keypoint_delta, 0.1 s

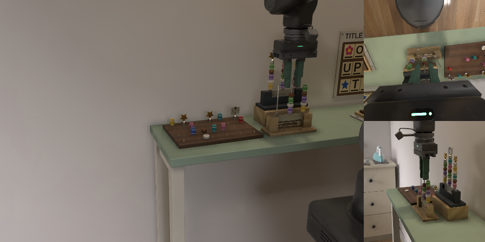R 308 275 1118, 0 100 0, -96 0 -27, 21. Camera 1262, 0 33 95, 100 1 0

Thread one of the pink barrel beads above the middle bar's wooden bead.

R489454500
